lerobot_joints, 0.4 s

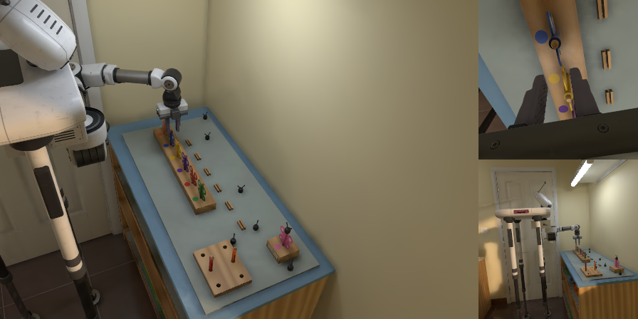R joints -91 96 81 124 80 93 57, 586 184 149, 0 -1 -100, 100 -3 0, 28. Torso joints 620. Base. Camera 155 -1020 1117, 40 64 -66, 88 -46 9
{"j1.pos": -91.0, "j2.pos": 95.9, "j3.pos": 81.3, "j4.pos": 124.4, "j5.pos": 80.1, "j6.pos": 93.4, "j7.pos": 57.4, "grip.pos": 26, "t1.pos": 619.7, "forward.pos": 0.0, "left.pos": 0.0, "turn_left.pos": 0.0}

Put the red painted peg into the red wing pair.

{"j1.pos": -81.6, "j2.pos": 98.2, "j3.pos": 80.3, "j4.pos": 134.2, "j5.pos": 77.3, "j6.pos": 90.7, "j7.pos": 37.6, "grip.pos": 26, "t1.pos": 619.7, "forward.pos": 0.0, "left.pos": 0.0, "turn_left.pos": 0.0}
